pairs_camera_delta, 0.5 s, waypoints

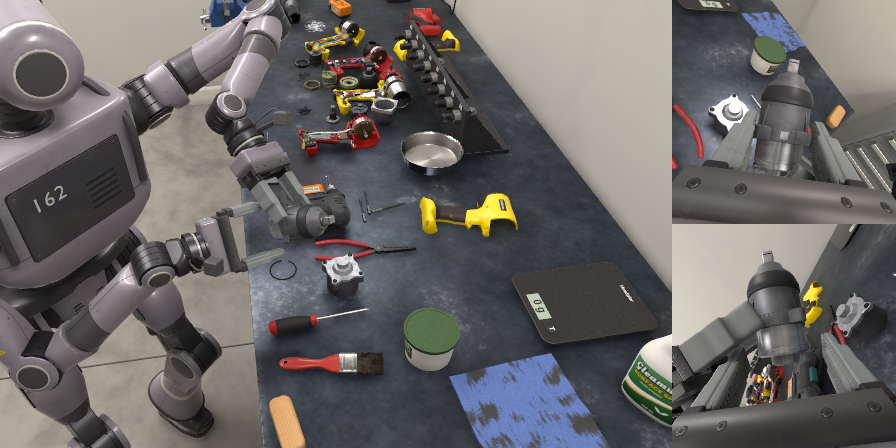R -116 9 1061, 88 -28 39, 22 96 18, 80. L -79 -26 1047, 56 82 -10, -56 28 -78, 59. Camera 876, 0 -74 -67

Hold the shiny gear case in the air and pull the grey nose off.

R: position x=+17 y=-6 z=+8 rotation rx=+0.1 ry=-0.1 rz=+0.2 | L: position x=-1 y=-2 z=-2 rotation rx=-0.5 ry=+0.3 rz=-0.3 grip=-15
